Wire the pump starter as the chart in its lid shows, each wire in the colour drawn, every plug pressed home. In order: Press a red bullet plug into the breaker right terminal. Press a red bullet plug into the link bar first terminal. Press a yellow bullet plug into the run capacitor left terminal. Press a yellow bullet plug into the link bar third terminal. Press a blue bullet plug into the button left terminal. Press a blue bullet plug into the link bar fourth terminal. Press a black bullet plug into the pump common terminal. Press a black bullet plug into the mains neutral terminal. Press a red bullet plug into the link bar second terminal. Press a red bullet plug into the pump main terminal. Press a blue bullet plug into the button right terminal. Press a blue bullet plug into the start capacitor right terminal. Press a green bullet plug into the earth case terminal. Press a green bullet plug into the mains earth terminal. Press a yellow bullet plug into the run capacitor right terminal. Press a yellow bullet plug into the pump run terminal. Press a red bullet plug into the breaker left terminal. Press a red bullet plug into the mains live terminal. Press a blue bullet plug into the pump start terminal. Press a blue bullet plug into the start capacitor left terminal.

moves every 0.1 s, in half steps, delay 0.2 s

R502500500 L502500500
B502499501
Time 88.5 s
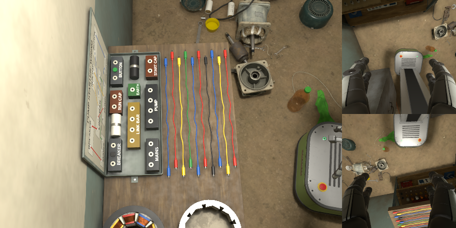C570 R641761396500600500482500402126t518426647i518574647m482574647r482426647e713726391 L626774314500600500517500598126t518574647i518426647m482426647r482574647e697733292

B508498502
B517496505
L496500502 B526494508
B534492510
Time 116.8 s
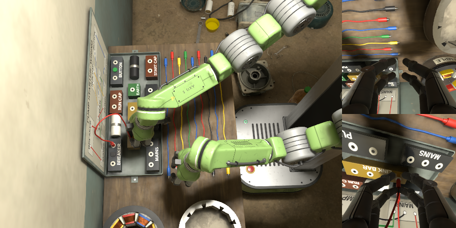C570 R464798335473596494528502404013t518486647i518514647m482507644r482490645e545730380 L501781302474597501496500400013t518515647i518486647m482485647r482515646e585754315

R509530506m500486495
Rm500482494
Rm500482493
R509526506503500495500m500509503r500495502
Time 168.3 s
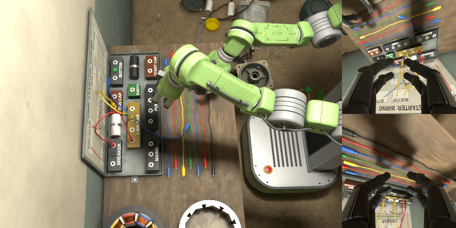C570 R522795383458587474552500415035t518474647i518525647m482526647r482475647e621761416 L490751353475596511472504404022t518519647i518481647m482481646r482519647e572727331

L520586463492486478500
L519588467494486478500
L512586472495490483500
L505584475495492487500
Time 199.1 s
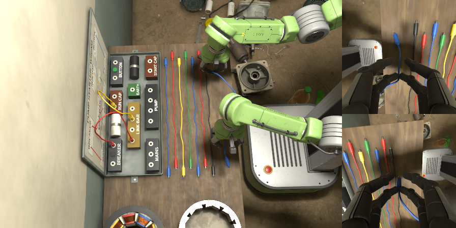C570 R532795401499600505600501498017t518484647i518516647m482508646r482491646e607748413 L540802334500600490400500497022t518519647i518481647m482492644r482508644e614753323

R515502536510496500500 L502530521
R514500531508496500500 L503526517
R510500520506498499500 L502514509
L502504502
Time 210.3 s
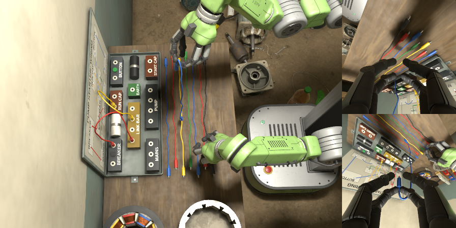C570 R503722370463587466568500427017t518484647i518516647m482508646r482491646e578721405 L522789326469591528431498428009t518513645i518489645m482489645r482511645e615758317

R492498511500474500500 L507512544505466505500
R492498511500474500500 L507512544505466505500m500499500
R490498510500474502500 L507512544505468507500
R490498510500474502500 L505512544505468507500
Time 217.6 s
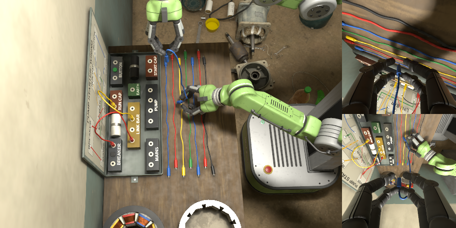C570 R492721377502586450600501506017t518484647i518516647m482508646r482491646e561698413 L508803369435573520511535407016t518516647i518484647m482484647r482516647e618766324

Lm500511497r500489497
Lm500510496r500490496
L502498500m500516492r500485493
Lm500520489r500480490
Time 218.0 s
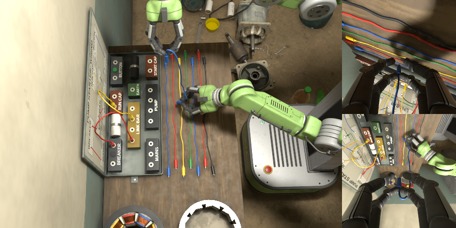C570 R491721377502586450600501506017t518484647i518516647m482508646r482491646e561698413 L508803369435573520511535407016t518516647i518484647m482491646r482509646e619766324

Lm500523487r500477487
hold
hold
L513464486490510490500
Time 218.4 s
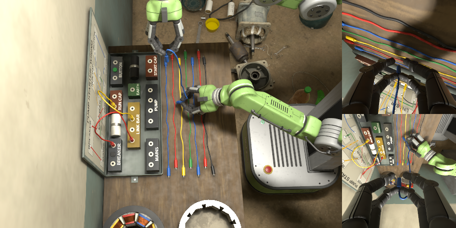C570 R491721377502586450600501506017t518484647i518516647m482508646r482491646e561698413 L508803369435573520511535407016t518516647i518484647m482492645r482508645e619766324

R505504503502504500500 L524432472480522477500
R521532517505522497500 L530420465475528472500
R539562531508544493500 L532430464473530472500
R548578536508556491500 L534444462473530472500
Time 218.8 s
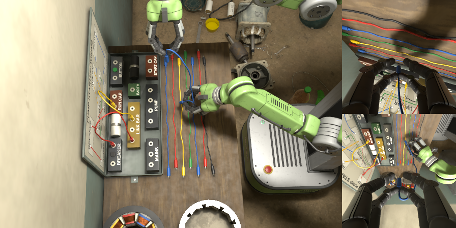C570 R493724378500587451600500499017t518484647i518516647m482508646r482491646e563702413 L512793365446582518502523403017t518516647i518484647m482492645r482508645e614763325

R550578537508558491500 L534458462473530472500
R548580534510558492500 L535466460473528472500
R546580534510558492500 L532472464475526472500
R544582532510558492500 L521482476483518482500
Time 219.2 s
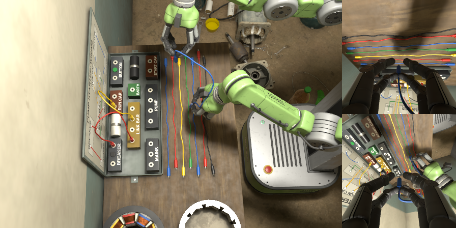C570 R502740386486590459591496459017t518484647i518516647m482508646r482491646e577723415 L519784357466594511484506401017t518516647i518484647m482492645r482508645e607756327

R543582531508558491500
R543580529510558492500
R543580529510558492500
R541580529508558491500
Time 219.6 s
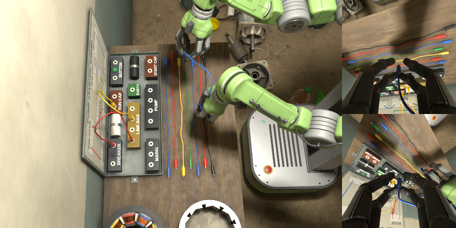C570 R510757394476593473566495425017t518484647i518516647m482508646r482491646e591739415 L522782353474596507477500403017t518516647i518484647m482492645r482508645e605753327

R539580529508558491500
R539580529510558490500e551534498
R535574526510554492500
R521546515505534495500
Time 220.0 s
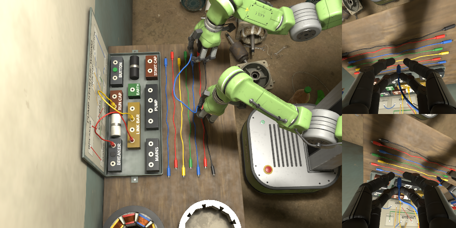C570 R519777401474596492524499403017t518484647i518516647m482508646r482491646e603749414 L522782354475597506477500403017t518516647i518484647m482492645r482508645e605753327

R509516506
R502500500
hold
hold
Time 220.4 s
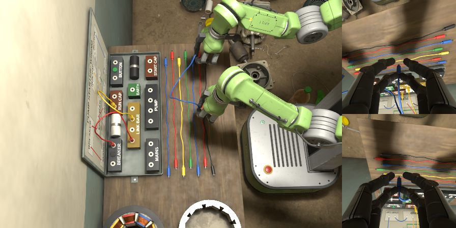C570 R521781403475597496514500401017t518484647i518516647m482508646r482491646e606752414 L522782353475597506477500403017t518516647i518484647m482492645r482508645e605753327

hold
hold
R500498498 L504498501
hold
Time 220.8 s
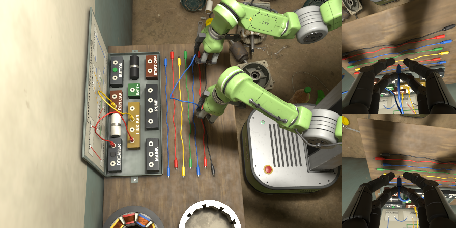C570 R521781403475597496514500401017t518484647i518516647m482508646r482491646e606752414 L522782353475597506477500403017t518516647i518484647m482492645r482508645e605753327

R502498498
L502498498
hold
B503500500
B513500500
B527499500
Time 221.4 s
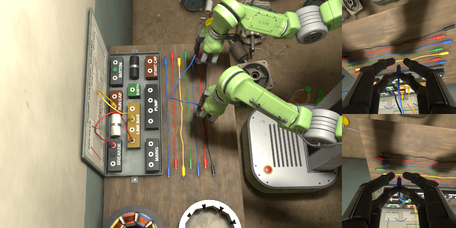C570 R521781402475597496514500401017t518484647i518516647m482508646r482491646e606752414 L522782353475597506477500403017t518516647i518484647m482492645r482508645e605753327

B539499500
B544499501
R488506500 B542500501
B535499500
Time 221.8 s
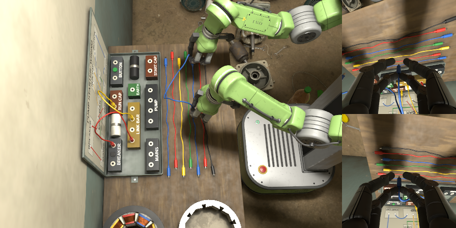C570 R507780402475597496514500401017t518484647i518516647m482508646r482491646e592752414 L508781353474596506477500403017t518516647i518484647m482492645r482508645e590753327

L510494500500500500500 B522500500
hold
hold
hold
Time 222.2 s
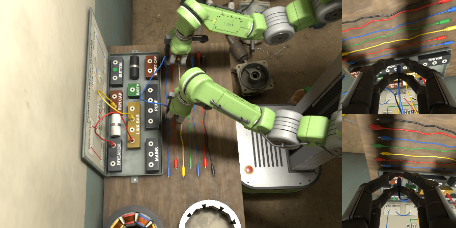C570 R494781402476597496514500401017t518484647i518516647m482508646r482492646e582752414 L496782353476597506477500403017t518516647i518484647m482492645r482508645e581753327

hold
hold
hold
hold
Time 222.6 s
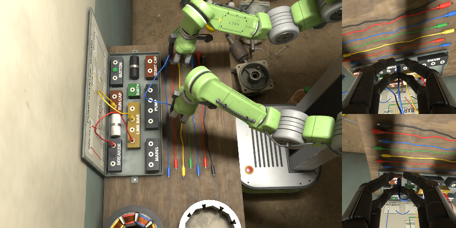C570 R498780402475597496514500401017t518484647i518516647m482508646r482492646e582752414 L499781353475597506477500403017t518516647i518484647m482492645r482508645e581752327

hold
hold
hold
hold
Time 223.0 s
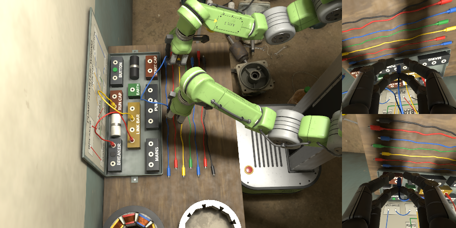C570 R496781402475597496514500401017t518484647i518516647m482508646r482492646e582752414 L498782353475597506477500403017t518516647i518484647m482492645r482508645e581752327

R456500495
R410502489
R391500485
R393500486
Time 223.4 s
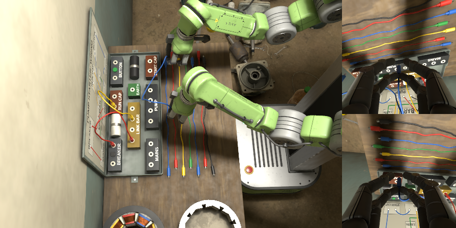C570 R491781401475597496514500401017t518484647i518516647m482508646r482492646e573750413 L498781353475597506477500403017t518516647i518484647m482492645r482508645e580752327

R397498486501500504500
R399500487
R401508485
R405518486
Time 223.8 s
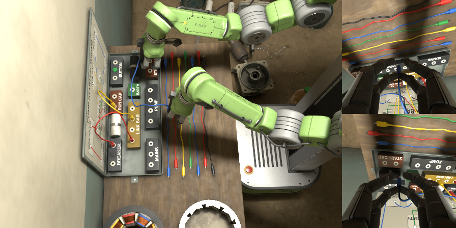C570 R468782398475597497514500401017t518484647i518516647m482508646r482492646e554743410 L498782353475597506477500403017t518516647i518484647m482492645r482508645e581752327

R422534490
R444544492
R468540495499502504500
R486524497
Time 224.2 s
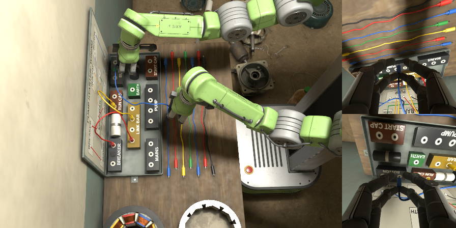C570 R448788396475597497514500401017t518484647i518516647m482508646r482492646e540735408 L498782353475597506477500403017t518516647i518484647m482492645r482508645e581752327

R498510500
hold
hold
hold
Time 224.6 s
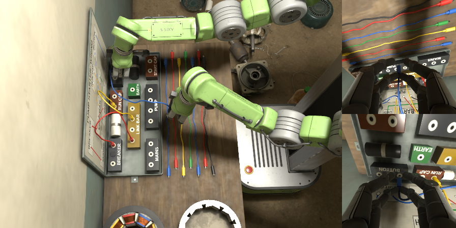C570 R446792395474597497513500401017t518484647i518516647m482508646r482492646e539735408 L498782353475597506477500403017t518516647i518484647m482492645r482508645e581752327

hold
hold
R500506500498500508500
R498512498499500516500
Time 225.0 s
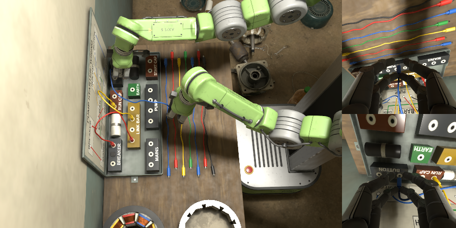C570 R446792395474596497513500401017t518484647i518516647m482508646r482492646e539735408 L498782353475597506477500403017t518516647i518484647m482492645r482508645e581752327

R500512498499500514500
R502504498
R502504500
R500508500
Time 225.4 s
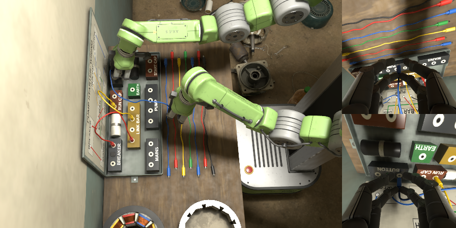C570 R445794395466594496513500401017t518484647i518516647m482508646r482492646e543740408 L498782353475597506477500403017t518516647i518484647m482492645r482508645e581752327

R502510500
R504508501
R508512500
R510516500
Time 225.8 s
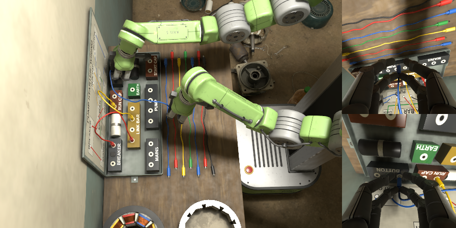C570 R445796395466594496513501401017t518484647i518516647m482508646r482492646e543740409 L498782353475597506477500403017t518516647i518484647m482492645r482508645e581752327

hold
R506514499m500493496r500508496
Rm500488493r500512493
Rm500483491r500517491
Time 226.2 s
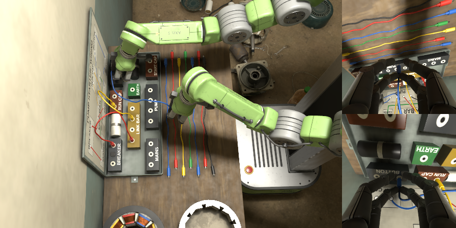C570 R446796395465594496513501401017t518484647i518516647m482508646r482492646e544741409 L498781353475597506477500403017t518516647i518484647m482492645r482508645e581752327

Rm500478488r500521488
R508514502m500479489r500521489
R510522500
R510530500
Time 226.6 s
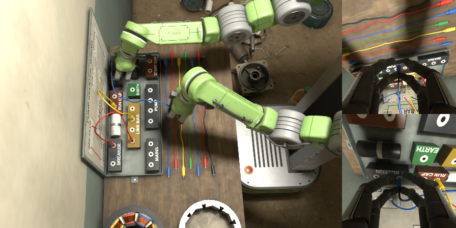C570 R446797395465594496513501401017t518484647i518516647m482508644r482492644e544741409 L498782353475597506477500403017t518516647i518484647m482492645r482508645e580752327

R510536500
R512540502
R510536502m500490498r500510498
Rm500485496r500515496
